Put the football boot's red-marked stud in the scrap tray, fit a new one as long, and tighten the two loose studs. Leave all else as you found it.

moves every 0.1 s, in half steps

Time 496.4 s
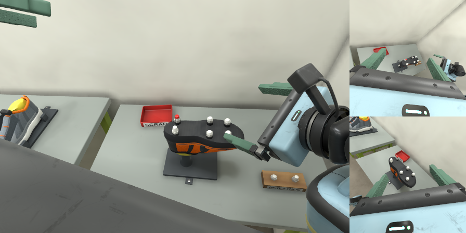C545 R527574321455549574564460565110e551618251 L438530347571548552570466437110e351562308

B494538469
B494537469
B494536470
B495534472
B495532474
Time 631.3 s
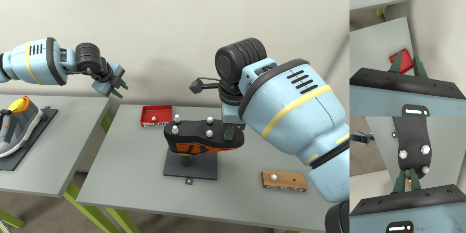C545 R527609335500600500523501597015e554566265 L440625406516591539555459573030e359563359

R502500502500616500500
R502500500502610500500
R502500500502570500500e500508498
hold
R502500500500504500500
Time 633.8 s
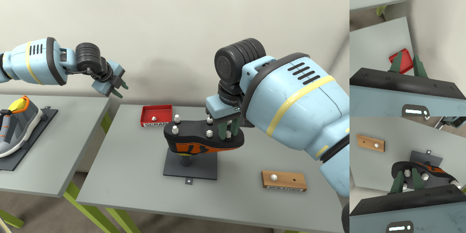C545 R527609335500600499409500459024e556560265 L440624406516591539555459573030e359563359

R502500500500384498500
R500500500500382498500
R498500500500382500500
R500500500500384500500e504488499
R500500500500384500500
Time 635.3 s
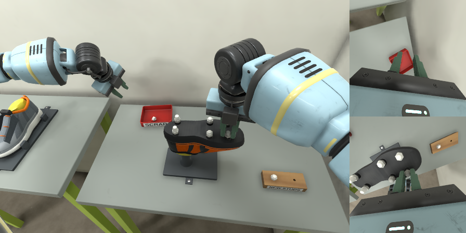C545 R527609335500600500594500467015e557555265 L440624406516591539555459573030e359563359

R500500500500510500500
R500500500500550500500
R500500500500592500500e500500500
R500500500500612502500
R500500500500616502500
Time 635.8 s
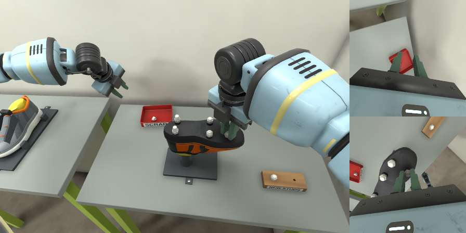C545 R527609335500600500552500415015e557556265 L440625406516591539555459573030e359563359

R500500500500616500500
R500500500500616500500e498504500
R500500500502618500500
R500500500502616500500
R500500500500616502500
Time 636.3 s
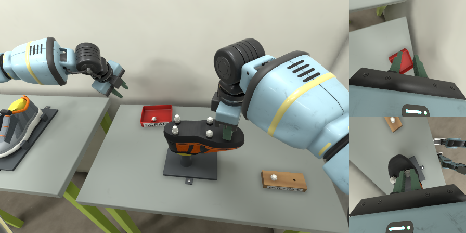C545 R527609335500600500449500414015e557558265 L440625406516591539555459573030e359563359

R500500500500616502500e498506498
R500500500502618500500
R500500500500618500500
R500500500500616502500
R500500500502616502500e500510498
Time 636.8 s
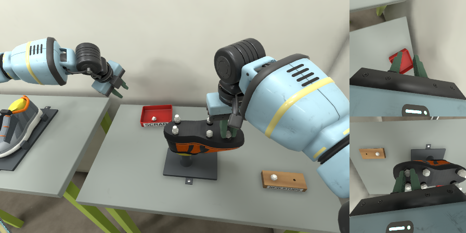C545 R527609335500600499400500506015e556561265 L440625406516591539555459573030e359562359

R500500500502618502500
R500500500500616502500
R500500500500616502500
R500500500500616502500e500510500
R500500500500618502500
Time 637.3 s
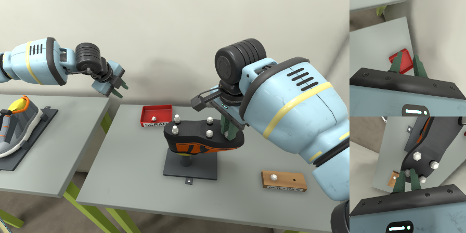C545 R527609335500600499459500591015e555564265 L440625406516591539555459573030e359562359

R500500500502618500500
R500500500502618500500
R500500500500616502500e496512499
R500500500502616502500
R500500502502608500500
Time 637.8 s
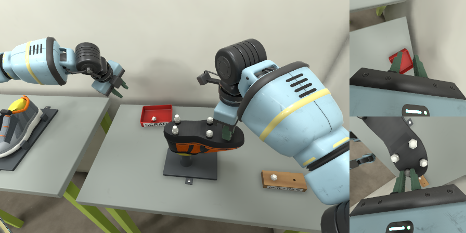C545 R527609335500600500561500579015e554568265 L440624406516591539555459573030e359562359

R500500502500570500500
hold
hold
hold
R500500500500500500510
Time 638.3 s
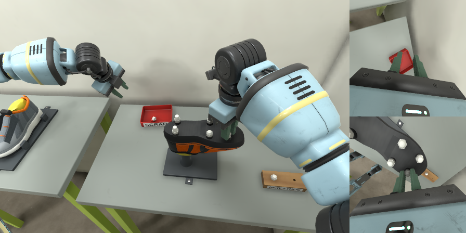C545 R527609335500600500576500565016e553570265 L440624406516591539555459573030e359562359

R500500500500500500509
hold
hold
R500500500500474500500
R500500500500428500500
R500500500500394500500e510480498
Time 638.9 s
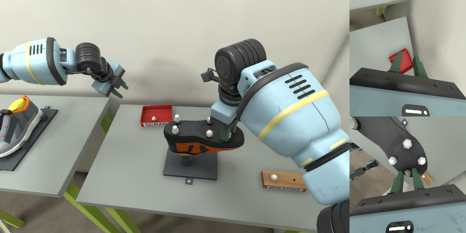C545 R527609335500600500558500581024e553569265 L440624406516591539555459573030e359562359

R500500500500384500500
R502498500500384500500
R500500500500382500500
R500500500500382498500e504482499
R500500500500384498500
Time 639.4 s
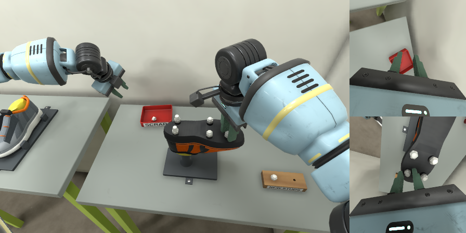C545 R527609335500600500455500589024e555565265 L440624406516591539555459573030e359562359

R500498500500384500500
R500502500500384500500
R500500500500384500500e504484501
R500500500500384498500
R500500500500382498500
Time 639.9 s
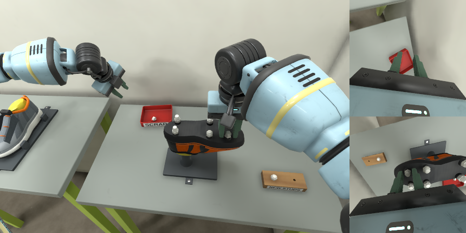C545 R527609335500600500400500502024e556561265 L440625406516591539555459573030e359562359

R500500500498382498500
R500500500500384500500
R500500500500384500500e504486499
R500500500500382498500
R500498500500384498500
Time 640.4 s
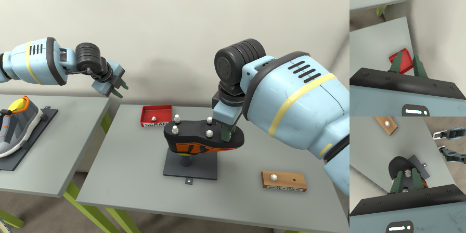C545 R527609335500600500453500412024e557558265 L440624406516591539555459573030e359562359

R498500500500384500500
R500500500500384500500
R500500500500384498500e502488502
R500500500500384498500
R500500500500386500500
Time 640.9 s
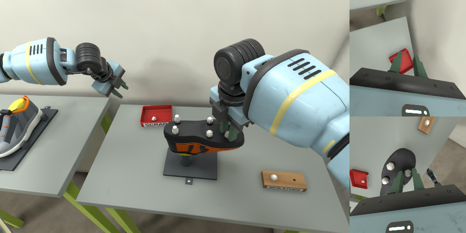C545 R527609335501600500556500417024e557556265 L440625406516591539555459573030e359563359

R500500500500392500500
R500500500500416500500
R500500500500452500500
R500500500500480500484
hold
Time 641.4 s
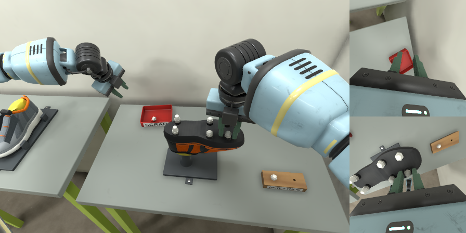C545 R527609335500600500594500466024e557556265 L440624406516591539555459573030e359563359

hold
hold
hold
hold
R500500500500524500500e498494502
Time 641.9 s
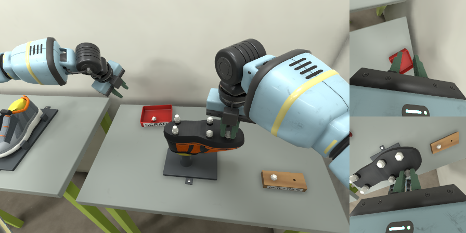C545 R527609335500600500594500467015e557556265 L440624406516591539555459573030e359563359

R500500500500564500500
R500500500500594500500
R500500500500604500500
R500500500500606500500e498502502
R500500500500606500500
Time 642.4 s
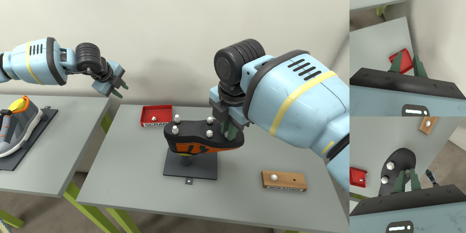C545 R527609335500600500541500409015e557556265 L440625406516591539555459573030e359562359

R500500500500606502500
R500500500500604502500
R500500500500604502500e500504500
R500500500500604502500
R500500500500606500500
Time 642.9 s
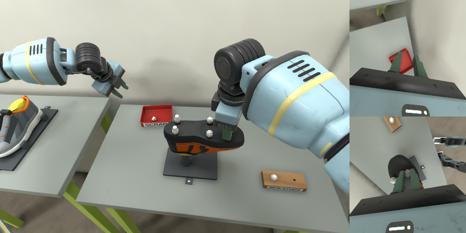C545 R527609335500600500447500415015e557558265 L440625406516591539555459573030e359562359

R500500500500606500500
R500500500502606502500
R500500500502606502500e500506498
R500500500500604502500
R500500500500604502500
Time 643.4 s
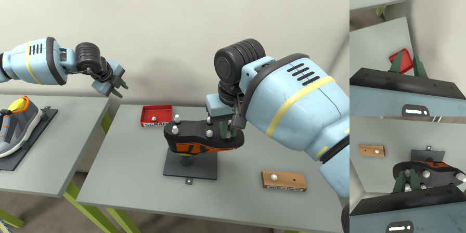C545 R527609335500600500400500497015e556561265 L440624406516590539555458573030e359562359

R500500500500604500500
R500500500500604500500e500508500
R500500500500596502500
R500500500500578502500
R500500500500560500500
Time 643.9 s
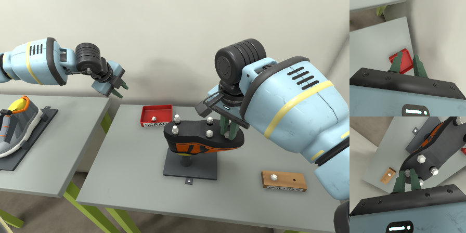C545 R527609335500600499435500576015e556564265 L440625406516591539555459573030e359563359

R500500500500546500500
R500500500500536500500
R500500500502528500500
R500500500502522500500
R500500500500518500500
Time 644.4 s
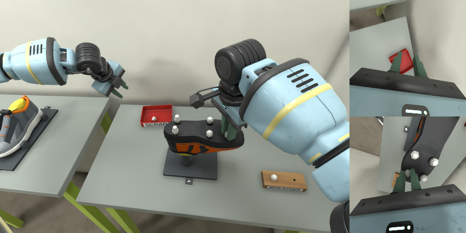C545 R527609335500600500462500592015e555565265 L440624406516591539555459573030e359563359

R500500500500514500500
R500500500500508500500
R500500500500500500500
hold
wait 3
R500500500500500500515
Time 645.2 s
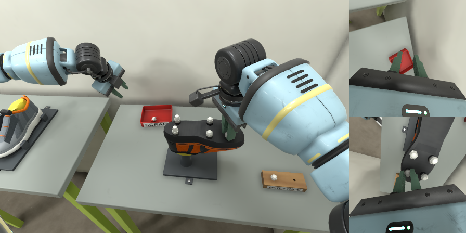C545 R527609335500600500466500594015e555565265 L440624406516591539555459573030e359563359

hold
hold
hold
hold
R500488500
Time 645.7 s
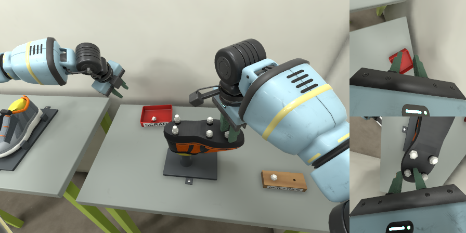C545 R527609335500600500466500594030e555565265 L440625406516591539555459573030e359563359

R500468500500500500503
R497450492506490497500
R494442479513474496505
R492446465521458490500
R490458453528444485504
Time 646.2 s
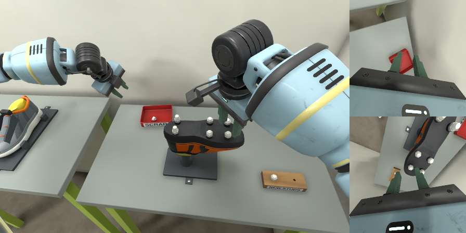C545 R525596330504599512445492583041e559561261 L440624406516591539555459573030e359563359

R488466451529440481500
R488470453525446482500
R489474461521454482500e528486453
R490480467517460481504e522484462
R491484473513470484500
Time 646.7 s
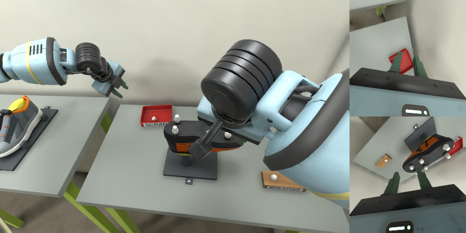C545 R522589319510593536413491548045e568558247 L440624406516590539555459573030e359563359

R494486479510478488500
R498492488507486493500
hold
hold
R500500500500500500500
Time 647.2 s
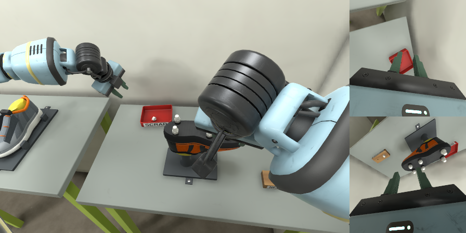C545 R522587317511590541409493540045e570557243 L440625406516591539555459573030e359563359

hold
hold
hold
hold
hold
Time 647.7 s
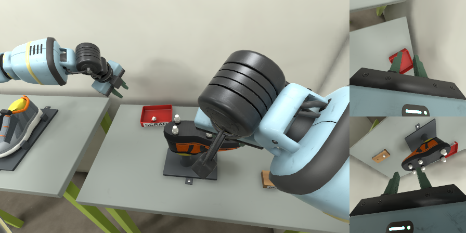C545 R522587317511590541409493540045e570557243 L440624406516591539555459573030e359563359

hold
hold
hold
hold
hold
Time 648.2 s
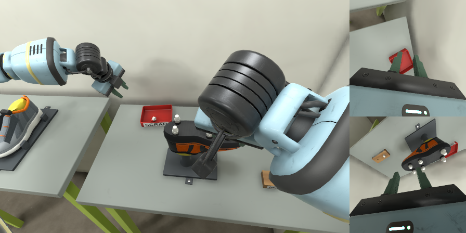C545 R522587317511590541409493540045e570557243 L440624406516591539555459573030e359563359

done
